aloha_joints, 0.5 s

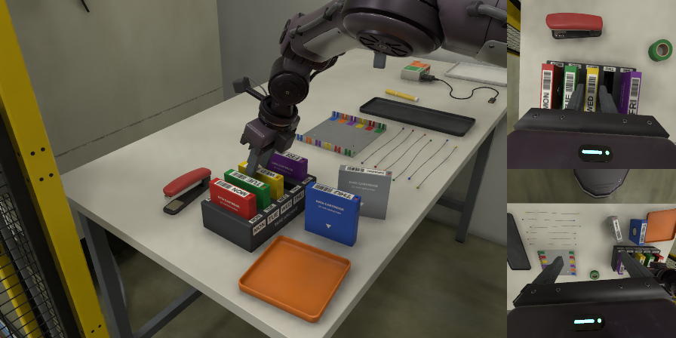R joints 138 23 -124 95 -75 42 154, 494 -131 312, 0 0 -100, 0 100 0, 110. L joints 106 13 -125 71 -51 6 -34, 667 84 118, 37 -4 -93, -11 -99 0, 30. Torso joints 716. Camera 239 697 550, 50 -70 -51, -82 -56 -4
[1.844, 0.231, -2.185, 1.245, -0.888, 0.107, -0.588, 0.27, 2.414, 0.410, -2.163, 1.665, -1.313, 0.731, 2.690, 1.00, 0.716]

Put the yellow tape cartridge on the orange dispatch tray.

[1.806, 0.226, -2.193, 1.232, -0.862, 0.083, -0.592, 0.27, 2.414, 0.410, -2.163, 1.666, -1.313, 0.731, 2.691, 1.00, 0.716]
